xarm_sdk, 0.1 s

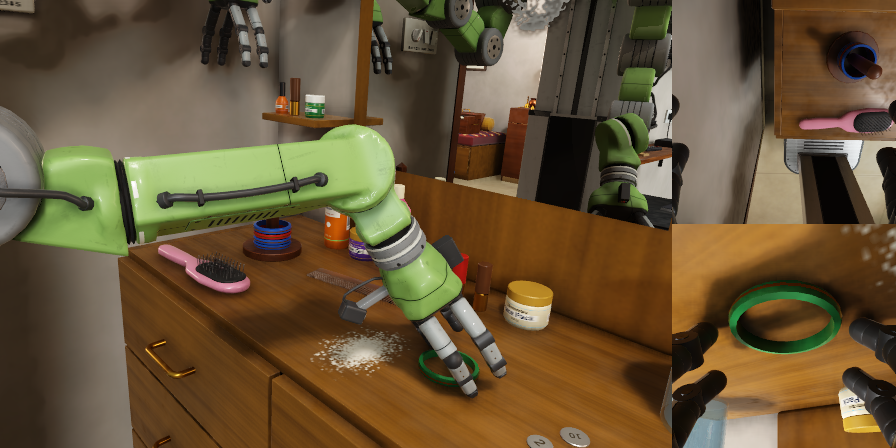R 528 -361 25, 49 -28 -83, 50 87 0, 82, tips 18 -49 146, 18 49 147, -18 48 147, -18 -49 147. L 594 236 341, -1 1 -100, 0 -100 -1, 126, tips 18 74 147, 18 -74 147, -18 -74 147, -18 74 147. Camera 68 -629 324, 66 70 -29, 74 -67 5
right.set_servo_cartesian([528.5, -360.5, 24.8, 179.9, 34.1, 150.2])
right.set_gripper_position(552)
right.move_thumb(18.4, -48.8, 146.4)
right.move_index(18.4, 49.0, 146.5)
right.move_middle(-18.4, 48.4, 146.7)
right.move_ring(-18.4, -48.7, 146.6)
left.set_servo_cartesian([594.3, 235.9, 341.2, -179.6, 0.9, -0.2])
left.set_gripper_position(850)
left.move_thumb(18.4, 74.0, 146.6)
left.move_index(18.4, -74.1, 146.5)
left.move_middle(-18.4, -74.1, 146.5)
left.move_ring(-18.4, 74.1, 146.5)

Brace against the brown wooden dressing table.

right.set_servo_cartesian([527.8, -360.1, 23.6, 180.1, 34.0, 150.4])
right.set_gripper_position(532)
right.move_thumb(18.4, -45.4, 146.3)
right.move_index(18.4, 45.8, 146.6)
right.move_middle(-18.4, 46.0, 146.7)
right.move_ring(-18.4, -45.9, 146.6)
left.set_servo_cartesian([595.1, 236.1, 343.1, -180.0, 0.1, 0.0])
